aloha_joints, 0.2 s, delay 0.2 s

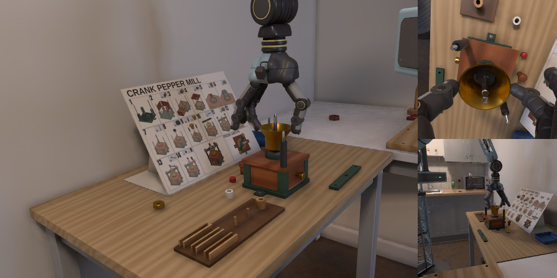R joints -27 44 5 111 -7 25 -21, 586 311 985, 0 1 -100, 54 84 1, 78, tips 0 -56 176, 30 95 176, 0 45 178, -30 103 173. Torso joints 692. Base. Camera -302 478 1212, 96 0 -28, -2 -100 -6
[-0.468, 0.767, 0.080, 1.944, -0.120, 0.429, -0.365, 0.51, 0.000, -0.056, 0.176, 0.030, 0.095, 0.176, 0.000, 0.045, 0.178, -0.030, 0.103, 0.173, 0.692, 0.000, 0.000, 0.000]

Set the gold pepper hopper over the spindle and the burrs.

[-0.470, 0.785, 0.077, 1.940, -0.122, 0.415, -0.363, 0.41, 0.000, -0.045, 0.175, 0.030, 0.096, 0.175, 0.000, 0.030, 0.175, -0.030, 0.108, 0.170, 0.692, 0.000, 0.000, 0.001]
